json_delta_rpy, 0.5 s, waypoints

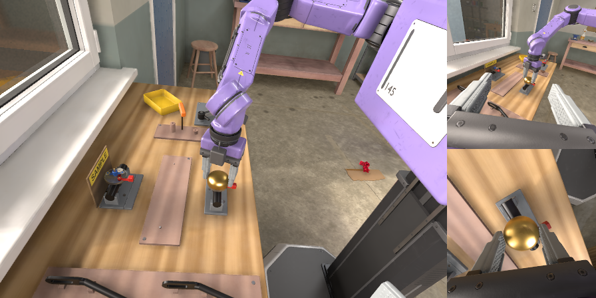R 450 -39 822, 0 0 -100, -95 30 0, 57. L 341 334 1029, 44 -89 -11, -90 -44 -5, 94. Camera 480 407 1272, -6 -78 -63, -99 -1 11

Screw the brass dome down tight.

{"right": {"position": {"x": 0.1, "y": 0.0, "z": 1.1}, "rotation": {"roll": 0.2, "pitch": 0.4, "yaw": -1.8}, "grip": 0.71}, "left": {"position": {"x": -0.1, "y": -0.1, "z": 0.0}}}
